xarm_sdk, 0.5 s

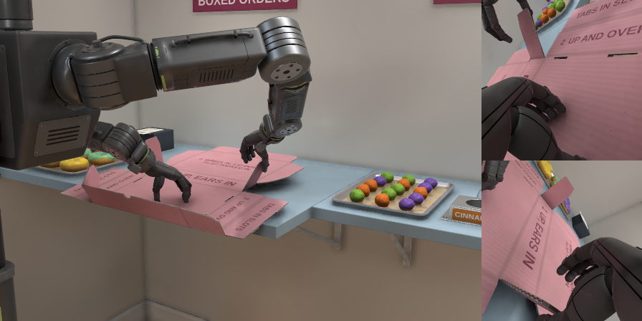R 587 -189 947, 38 16 -91, 18 95 25, 49, tips 13 9 104, 18 71 105, 3 71 105, -10 71 102, -23 73 92. L 422 -45 863, 15 -1 -99, -81 57 -13, 56, tips 13 -6 105, 17 -73 105, 3 -74 104, -10 -76 102, -23 -78 91. Base. Camera -575 -910 1262, 81 54 -22, 55 -83 0
right.set_servo_cartesian([587.5, -189.3, 947.1, 164.7, 19.4, 163.8])
right.set_gripper_position(519)
right.move_thumb(13.0, 8.9, 104.2)
right.move_index(17.6, 70.5, 105.4)
right.move_middle(3.1, 70.9, 105.2)
right.move_ring(-10.4, 71.4, 102.2)
right.move_little(-23.4, 72.5, 91.8)
left.set_servo_cartesian([422.1, -45.4, 862.8, -172.5, 4.5, -124.7])
left.set_gripper_position(588)
left.move_thumb(12.8, -5.5, 104.9)
left.move_index(17.2, -73.4, 105.2)
left.move_middle(3.2, -74.5, 104.4)
left.move_ring(-10.5, -76.0, 102.2)
left.move_little(-22.8, -77.6, 90.8)
base.move(0.0, 0.0, 0.0)

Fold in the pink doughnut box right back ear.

right.set_servo_cartesian([598.9, -124.4, 935.5, 177.9, 15.5, 169.3])
right.set_gripper_position(512)
right.move_thumb(13.6, 9.5, 105.0)
right.move_index(17.5, 70.7, 105.4)
right.move_middle(3.1, 71.1, 105.1)
right.move_ring(-10.4, 71.3, 102.2)
left.set_servo_cartesian([424.7, -44.3, 855.2, -182.5, 0.3, -124.7])
left.set_gripper_position(568)
left.move_thumb(13.0, -7.1, 104.8)
left.move_index(17.2, -72.9, 105.8)
left.move_middle(3.1, -74.5, 105.5)
left.move_ring(-10.4, -76.2, 102.2)
left.move_little(-22.7, -77.7, 90.8)
base.move(0.0, 0.1, 0.0)
